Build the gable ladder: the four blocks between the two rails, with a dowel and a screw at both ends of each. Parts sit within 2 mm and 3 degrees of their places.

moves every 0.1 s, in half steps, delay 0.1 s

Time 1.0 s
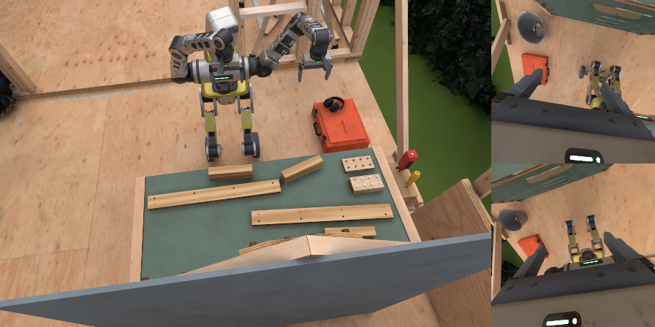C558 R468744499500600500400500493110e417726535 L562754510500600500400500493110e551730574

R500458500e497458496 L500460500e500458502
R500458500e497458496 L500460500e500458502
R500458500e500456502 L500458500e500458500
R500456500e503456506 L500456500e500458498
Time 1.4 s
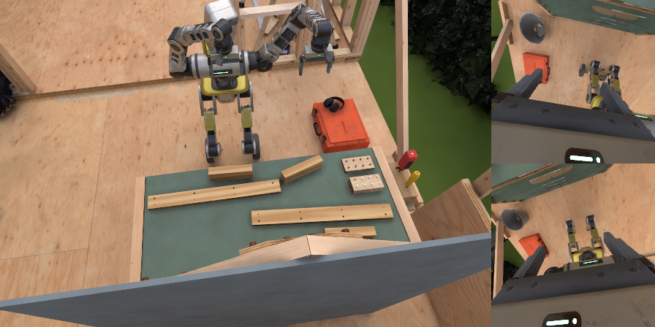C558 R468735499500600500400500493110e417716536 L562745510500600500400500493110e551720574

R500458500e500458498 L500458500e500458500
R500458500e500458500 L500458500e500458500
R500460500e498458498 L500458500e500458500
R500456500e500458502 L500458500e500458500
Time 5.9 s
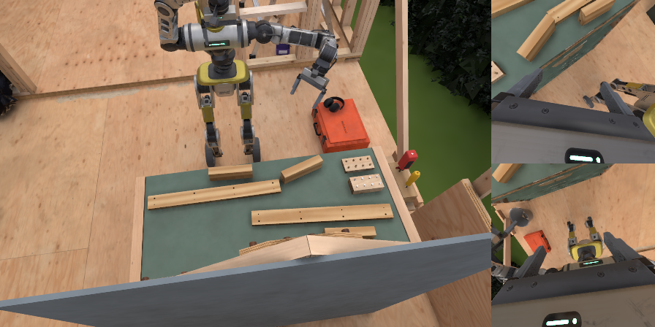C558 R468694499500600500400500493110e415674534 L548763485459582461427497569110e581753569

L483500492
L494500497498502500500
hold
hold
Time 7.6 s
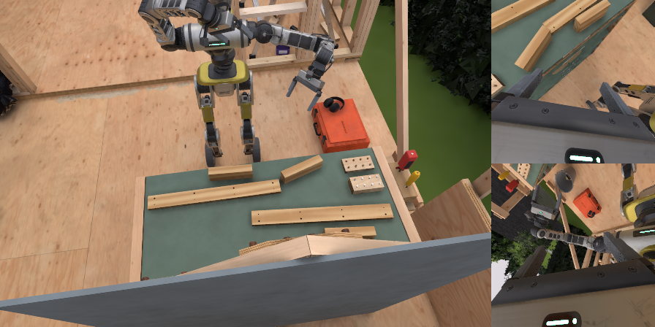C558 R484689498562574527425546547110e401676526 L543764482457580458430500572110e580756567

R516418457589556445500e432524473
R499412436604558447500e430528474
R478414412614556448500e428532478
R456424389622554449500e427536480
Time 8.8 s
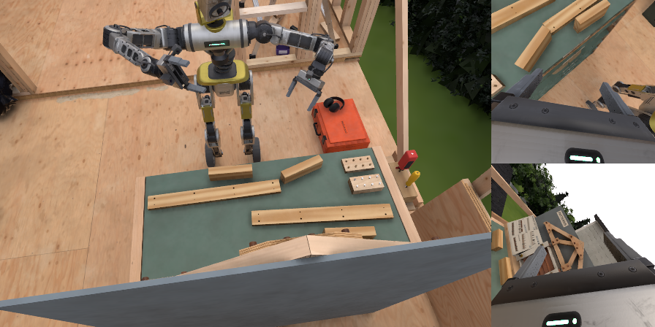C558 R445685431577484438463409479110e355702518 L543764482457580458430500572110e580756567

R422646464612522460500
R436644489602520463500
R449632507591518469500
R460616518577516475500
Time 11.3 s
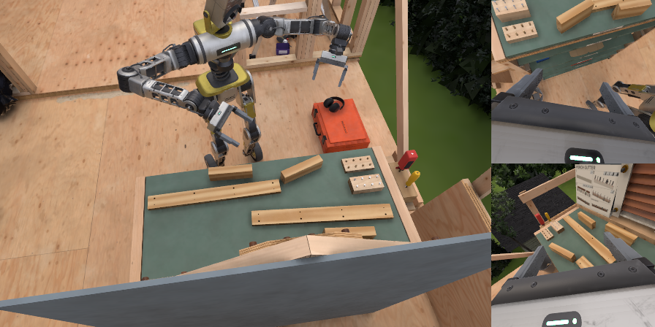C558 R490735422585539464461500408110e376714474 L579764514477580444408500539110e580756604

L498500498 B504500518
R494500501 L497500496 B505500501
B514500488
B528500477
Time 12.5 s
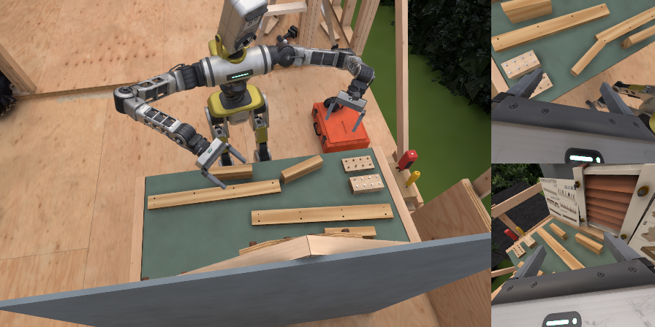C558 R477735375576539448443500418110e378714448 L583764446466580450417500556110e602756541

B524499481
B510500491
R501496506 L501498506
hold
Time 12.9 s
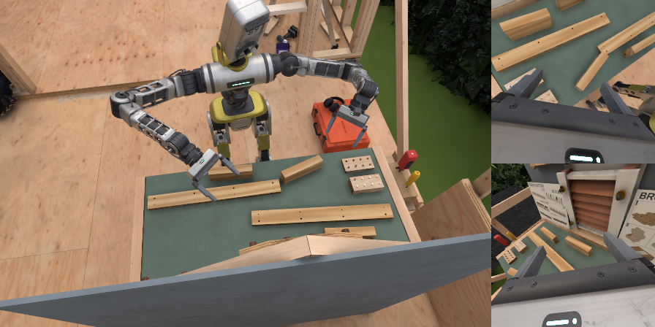C558 R472735366573539444439500421110e376714443 L581764432464580452420500560110e605756522

hold
hold
hold
hold
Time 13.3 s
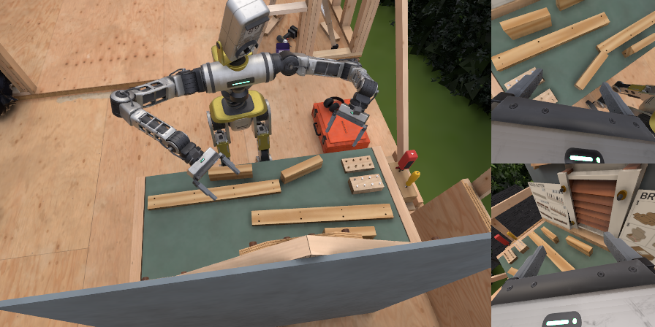C558 R472735367573539444439500421110e376714443 L582764433464580452420500560110e605756523

L494508501502502498460
L488516498505506495460
L475532495509510489468
L465546495512514484500
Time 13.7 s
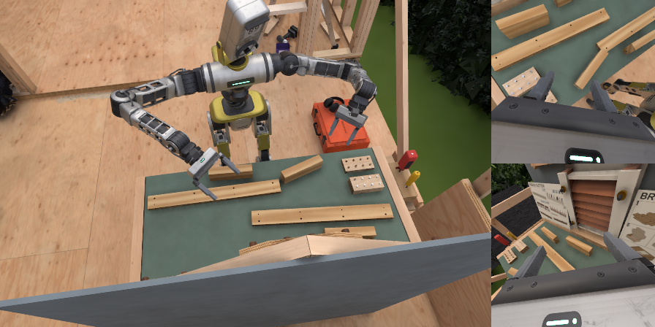C558 R472734367573539444439500421110e376714443 L580766433465582455422501562060e605756521

L453558496516518482500
L449564495517520479500
L449566493519520477500
L449566493519520477500
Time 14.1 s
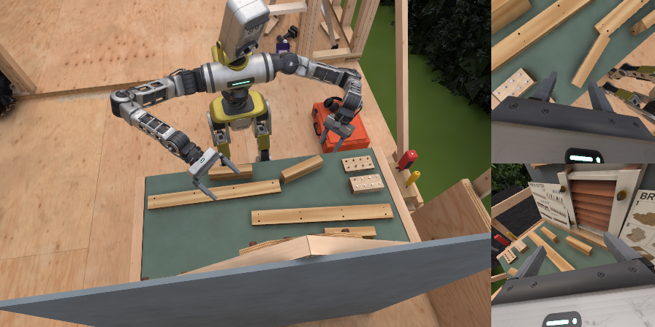C558 R472734367573539444439500421110e376714443 L570779432472591469431504573060e604761513

L449566495519520477500
L449566495519520477500e478522441
L451564493517522477500e480508442
L453564493517520477500e480500442
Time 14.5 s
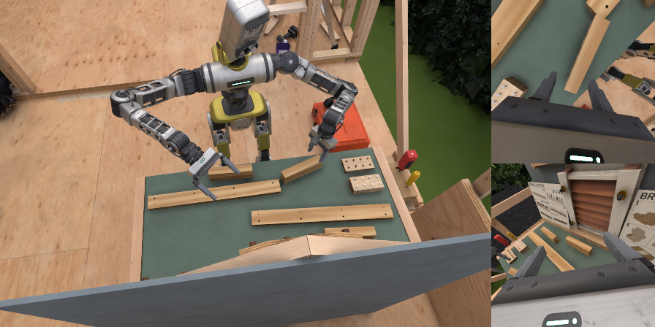C558 R472735367573539444439500421110e376714443 L559793431485598486444503583060e599767499

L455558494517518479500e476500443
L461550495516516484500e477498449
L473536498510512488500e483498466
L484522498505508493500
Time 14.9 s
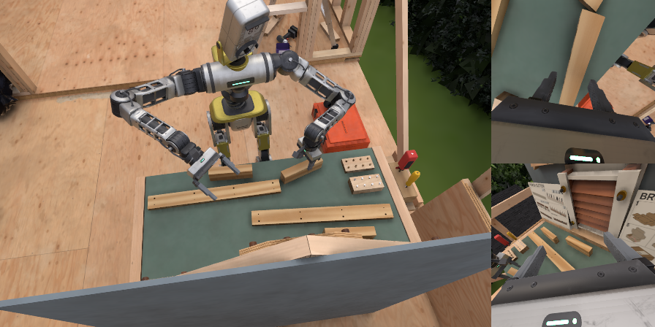C558 R472734367573539444439500421110e376714443 L550805430498600499456500590060e593767486

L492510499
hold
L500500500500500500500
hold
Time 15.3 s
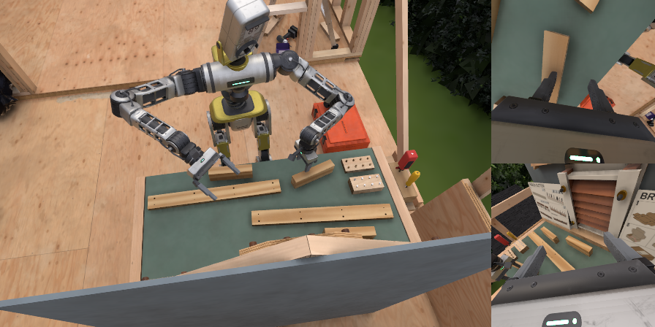C558 R472734367573539444439500421110e376714443 L549807429500600500457500590060e593768485

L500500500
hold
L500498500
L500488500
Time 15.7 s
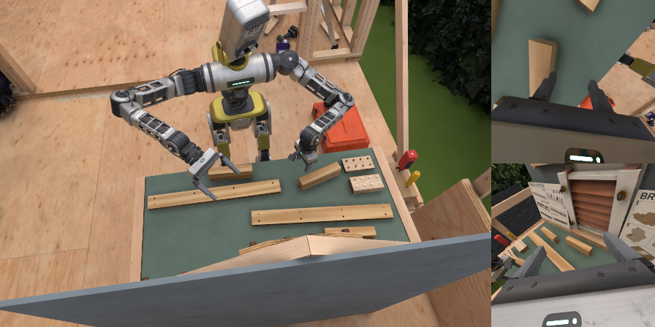C558 R472734367573539444439500421110e376714443 L549807429500600500457500590060e593768485

L500474500e507476493
L506460497e513456490
L517452492e515450494
L538464481e512462498
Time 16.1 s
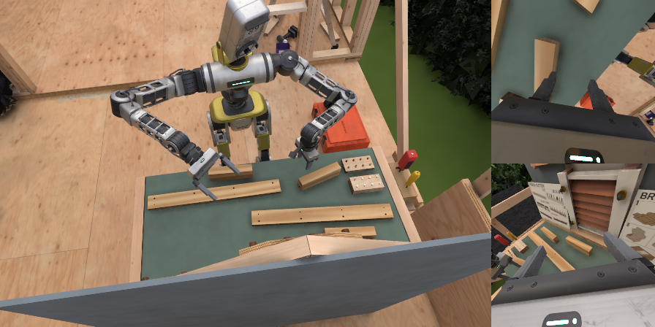C558 R472735367573539444439500421110e376714443 L550800429500600500457500590060e594763484

L558482470e509480505
L569498462e507488505
L567508462
L547530475
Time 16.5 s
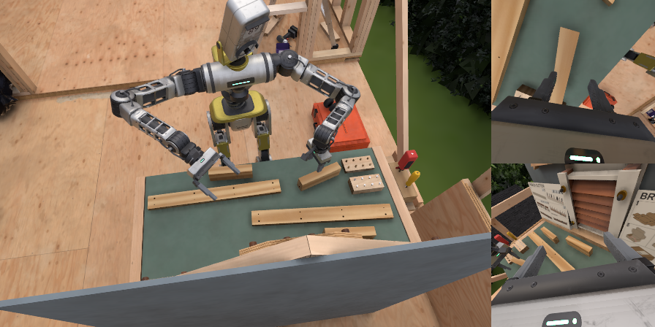C558 R472735367573539444439500421110e376714443 L562797422500600500457500590060e596757484

L524544486
L509546495
L504534497
L500518500
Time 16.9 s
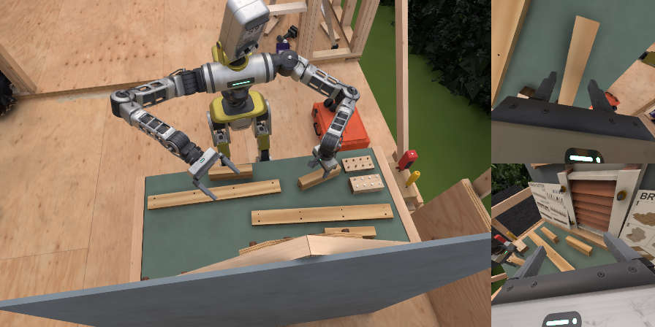C558 R472734367573539444439500421110e376714443 L567805420500600500457500590060e596759485

hold
hold
hold
L500510502
L502524502500502500500
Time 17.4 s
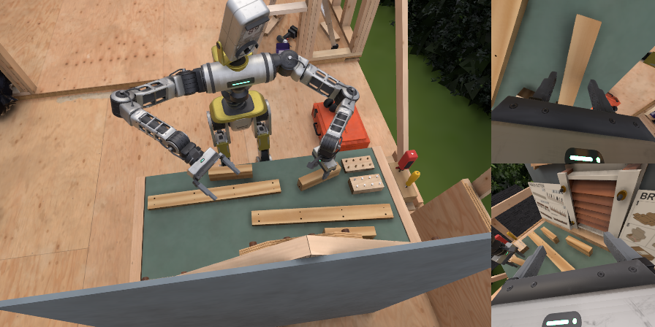C558 R472734367573539444439500421110e376714443 L567807420500600500457500590060e596760485

L504540501
L504548501
L502544500
L500532500
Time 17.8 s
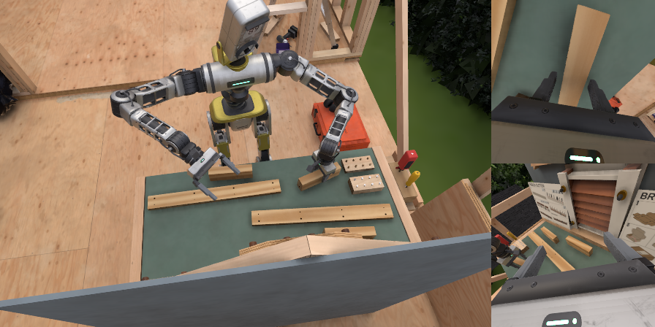C558 R472734367573539444439500421110e376714443 L567815420500600500458500591060e596762486

L500516500
hold
hold
L500500500500502500462
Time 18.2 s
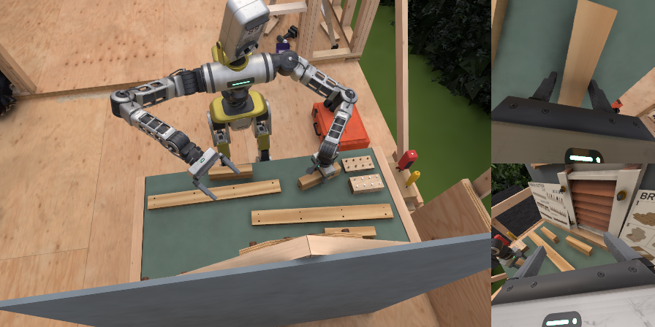C558 R472734367573539444439500421110e376714443 L567818420500600500458500591060e595764487

hold
hold
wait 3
L500486500
L498472500
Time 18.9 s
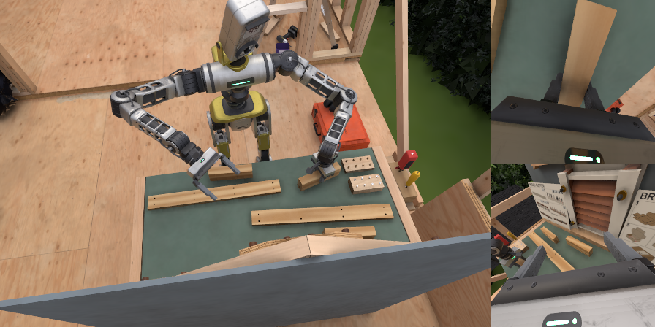C558 R472734367573539444439500421110e376714443 L567818420500600500459500591037e595764487

L491462507500502500500
L479462521500506500500
L459474540500514500500
L440488559500522500500
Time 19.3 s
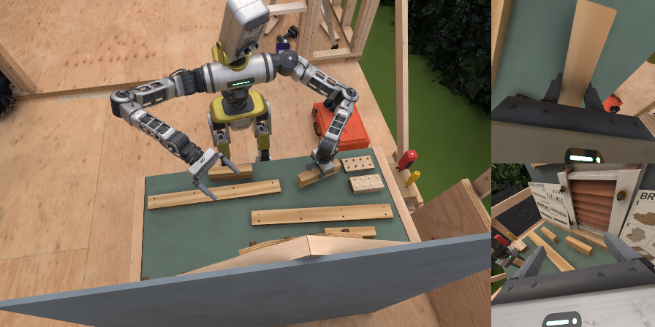C558 R472734367573539444439500421110e376714443 L565812422500600500461500592037e596762487

L427498571500526500500
L424500575502528500500
L433502566502524500500
L447506552500520502500e498504502
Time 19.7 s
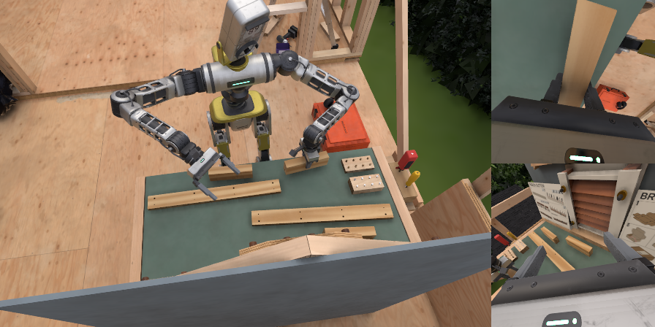C558 R472734367573539444439500421110e376714443 L551811436500600500478500598037e598763491

L468522531500512502500e499506504
L486534514
L496534503
L500526500
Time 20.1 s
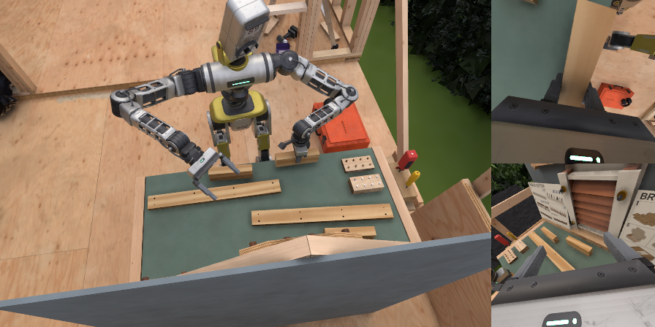C558 R472734367573539444439500421110e376714443 L544815443500600500487500599037e597765492

L500512500
L500504500500500500514
hold
hold
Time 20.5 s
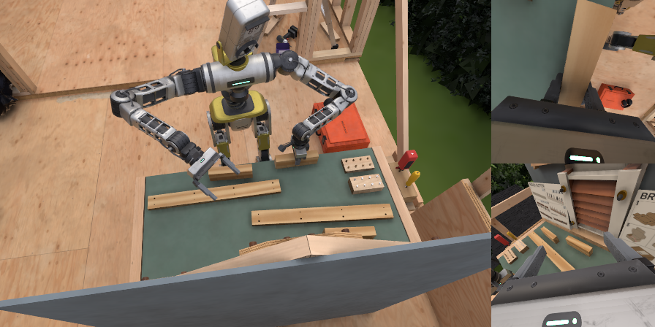C558 R472734367573539444439500421110e376714443 L544818443500600500487500599046e597766492

hold
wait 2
R498504502502504500476 L500490500
R497512505506508499500 L500478500
R493522507512516496500e499490506 L500460500
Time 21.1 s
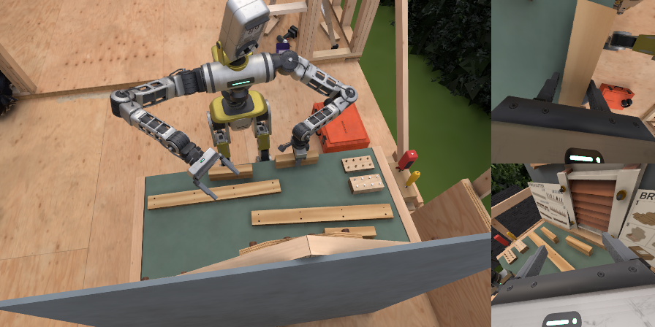C558 R472735367573539444438501421089e376714443 L544818443500600500487500599051e597766492

R489532510516524496500e497494506 L500448500
R486540512520528495500 L500454500
R486542514522530495500 L500470500
R486542514523532493500 L500484500
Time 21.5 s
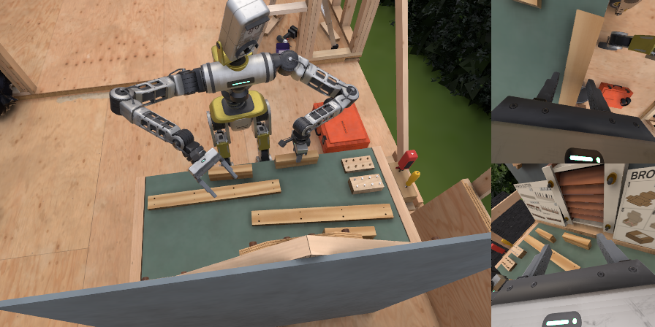C558 R470742369563545437426512434086e376712444 L543808443500600500487500599051e598763490

R486544514523534493500 L500494500
R484544514523534493500
R486544516522532495500
R486544516522532495500
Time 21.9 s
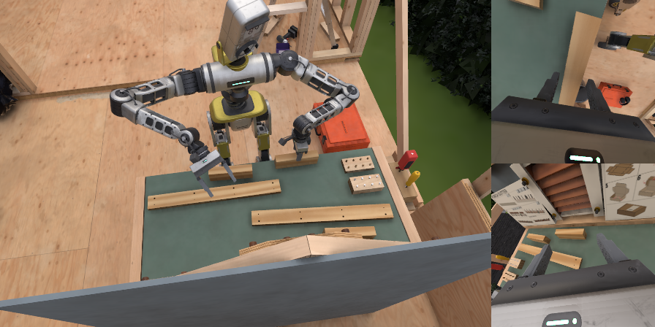C558 R467750372551552431414524454086e376714444 L543807443500600500487500599051e598762490

R486544516523532493500
R484544516523532493500
R484546518523532495500e513494490
R486546518522532495500
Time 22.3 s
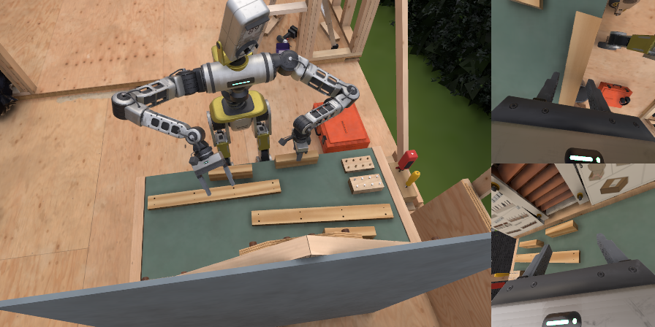C558 R464760375537561430408533480086e377715441 L544807443500600500487500599051e598762490

R486544518522532495500
R484544518523532495500
R485544520523532495500
R487544520521532493500
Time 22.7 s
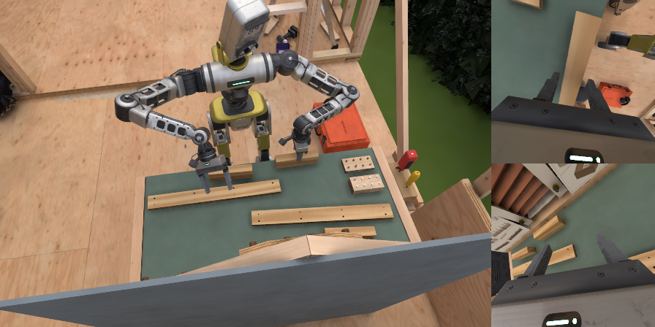C558 R461769379524571434408538508086e381715438 L544807443500600500487500599051e598762490

R487544520521530493500
R487544520522530495500e514502488
R487544520522532495500e516502488
R487544520523532495500e514506488
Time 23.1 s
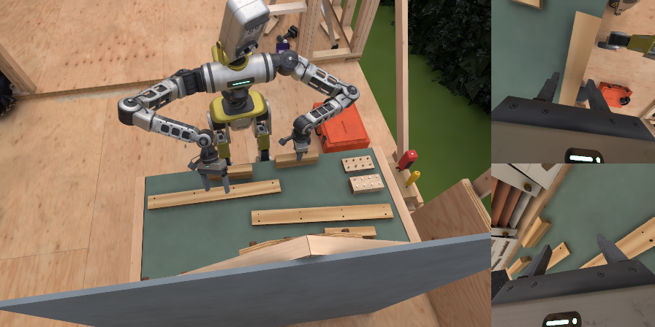C558 R458779384513580442415539534086e384716436 L544807443500600500487500599051e598762490

R487544520523532495500e510510488
R487544522522532495500e510512488
R487544524522532495500e509510491
R487542522521532493500
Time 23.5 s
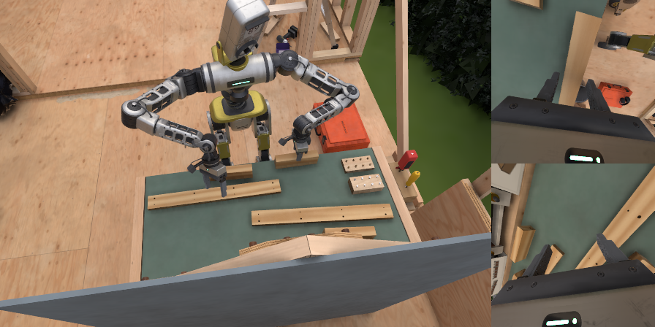C558 R455788388504589454427534560086e387718433 L544807443500600500487500599051e598762490

R489542520521532493500
R489542522523530495500
R489542524523530495500
R489542524522532495500
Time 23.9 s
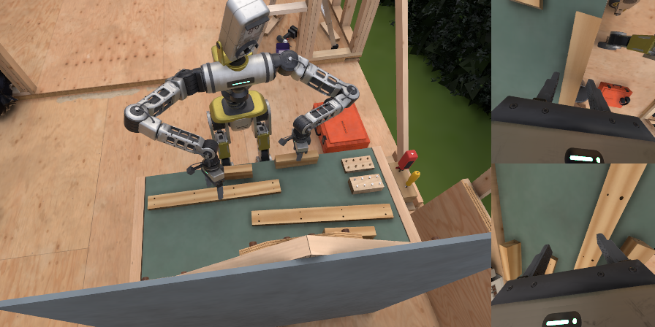C558 R452797393499595469445526580086e388722431 L544807443500600500487500599051e598762490

R489542522522532495500
R491542521521530493500
R491540521521530493500
R491538521522530495500
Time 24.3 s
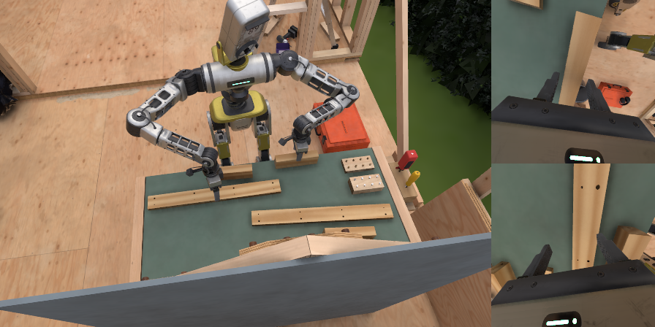C558 R450807398498599487469512594086e388728430 L544807443500600500487500599051e598762490

R491534519518528496500e500514498
R494526515514520496500
R497514508508512497500
R499506504
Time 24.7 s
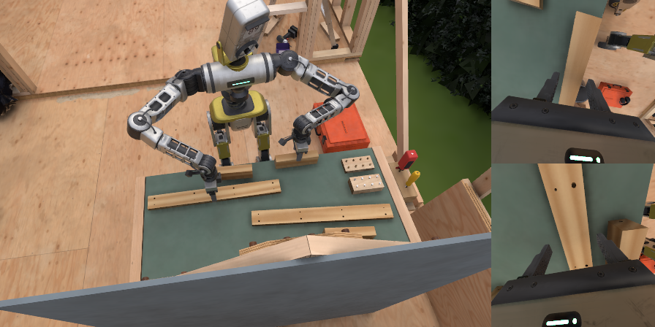C558 R448813402500600498485502599086e388730430 L544807443500600500487500599051e598762490

hold
hold
hold
R500510498
